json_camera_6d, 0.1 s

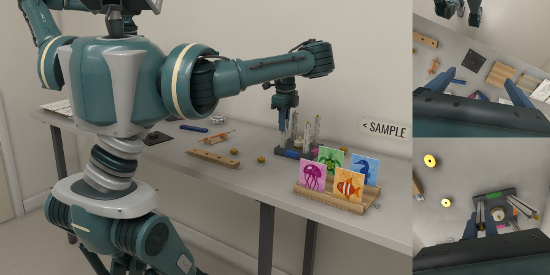R 270 -39 1388, 3 94 35, 60 -30 75, 15. L -273 -249 1450, 2 93 36, -87 -16 47, 110. Base. Camera 562, -1 -94 -35
{"right": {"position": [0.270, -0.039, 1.388], "rotation": [-0.803, -0.190, 0.565, 0.596, -0.299, 0.746], "gripper": 0.015}, "left": {"position": [-0.273, -0.249, 1.450], "rotation": [-0.499, 0.316, -0.807, -0.867, -0.165, 0.471], "gripper": 0.110}, "base": [0.000, 0.000, 0.000]}

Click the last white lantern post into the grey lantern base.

{"right": {"position": [0.271, -0.021, 1.394], "rotation": [-0.804, -0.193, 0.563, 0.595, -0.296, 0.748], "gripper": 0.007}, "left": {"position": [-0.272, -0.249, 1.452], "rotation": [-0.499, 0.314, -0.808, -0.867, -0.166, 0.471], "gripper": 0.110}, "base": [0.000, 0.000, 0.000]}
